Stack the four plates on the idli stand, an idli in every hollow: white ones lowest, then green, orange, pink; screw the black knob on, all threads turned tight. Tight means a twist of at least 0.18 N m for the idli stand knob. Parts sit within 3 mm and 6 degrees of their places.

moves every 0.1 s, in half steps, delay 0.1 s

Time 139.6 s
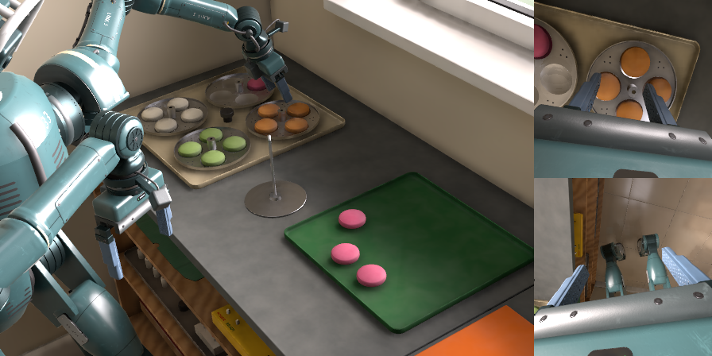C534 R430711518499600500445499417110e389671457 L484752708525595519551503414063e404666683

L535502396495514509500e532500496
L533504395496514507500e538508496
L533502395496512507500e543512495
L532502397495512509500
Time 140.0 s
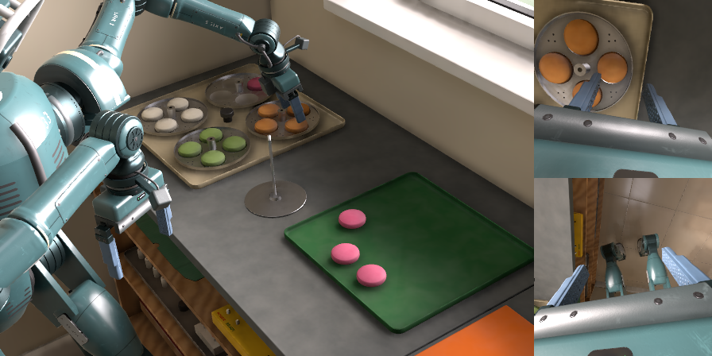C534 R430711518499600500445499417110e389671457 L492752682520597513541504409063e414666681

L533502395495514509500
L532504397495514509500
L532502397495512509500
L534502397496512507500
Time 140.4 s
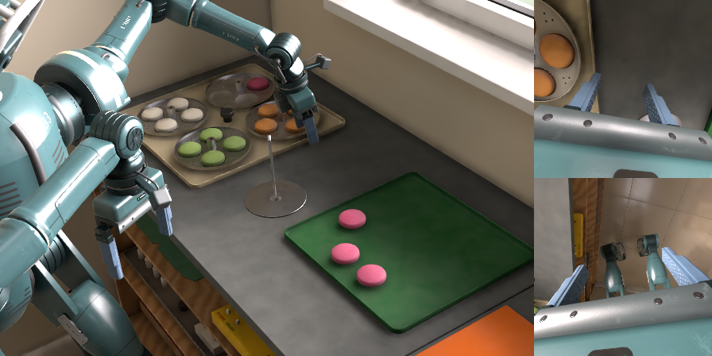C534 R430711518500600500445499417110e389671457 L498752662515598509532504405063e423670680

L532502397496514507500
L532502397495514509500
L532502397495512509500
L533504395495512509500
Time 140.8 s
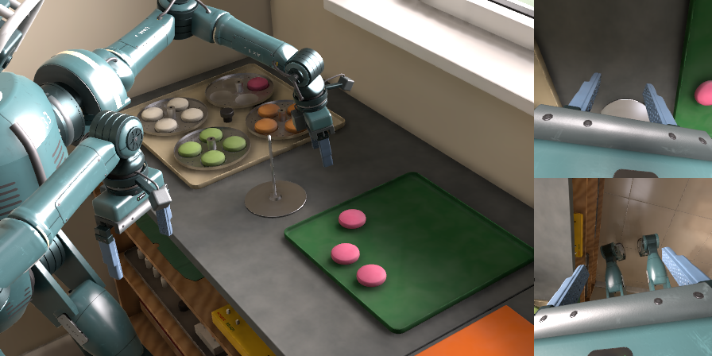C534 R430711518500600500445499417110e389671457 L506752637509599505521503402063e441683672

L532504397495514509500
L530506398495516509500
L530512398496514507500e564540433
L529518408496510505500
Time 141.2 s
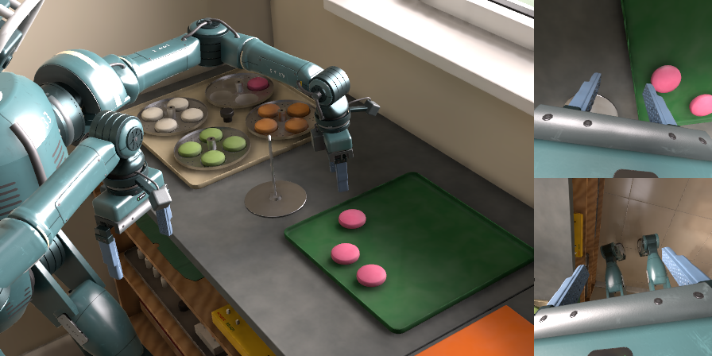C534 R430711518500600500445499417110e389671457 L512753616503600502512502401063e452692663

L523516430497506503500
L515514454497504503500
L506506477
L502502494500502500500
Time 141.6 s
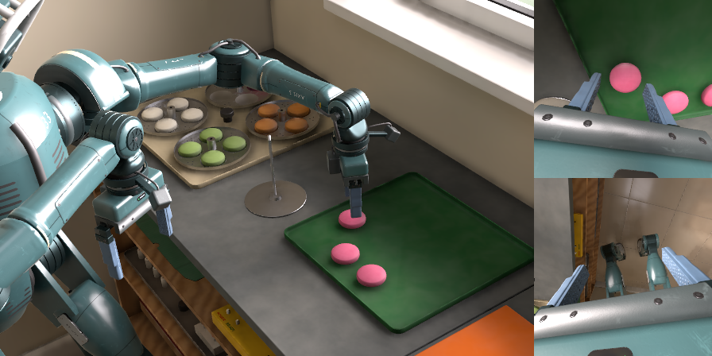C534 R430711518500600500445499417110e389671457 L518756600499600500506500400063e462698650

hold
hold
L500484500
L498464499
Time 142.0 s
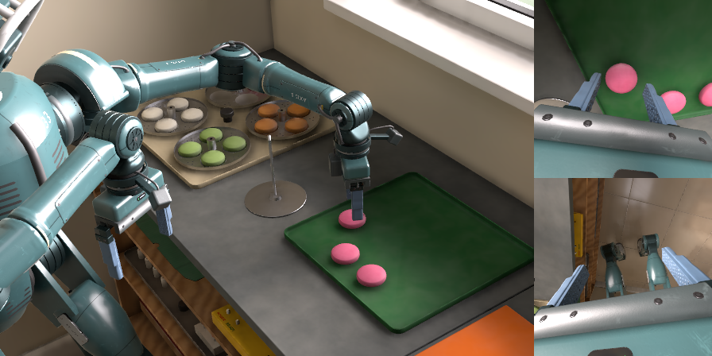C534 R430711518500600500445499417110e389671457 L518756600500600500505500400063e462698650

L498442499
L500430500
L500438500
L500458500
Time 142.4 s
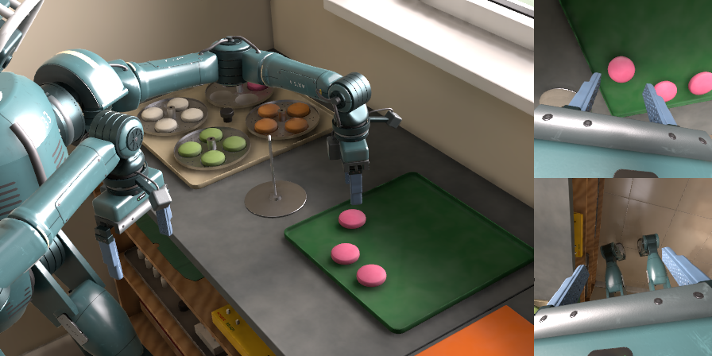C534 R430711518499600500445499417110e389671457 L518743599500600500505500400063e462694651

L500478500
hold
L500500500
hold
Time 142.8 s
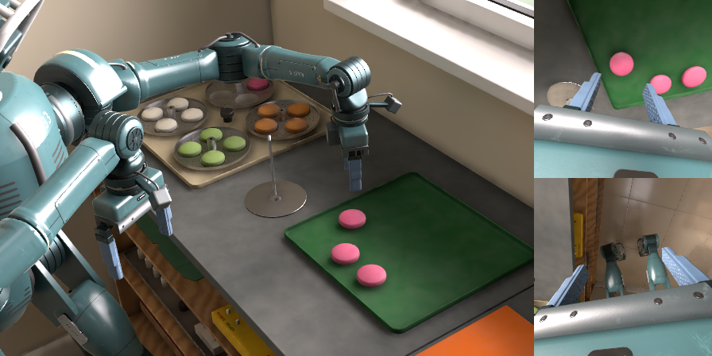C534 R430711518499600500445499417110e389671457 L518739600500600500505500400063e463694650

L500504500
L500516500
L499532502
L499552504
L497566503
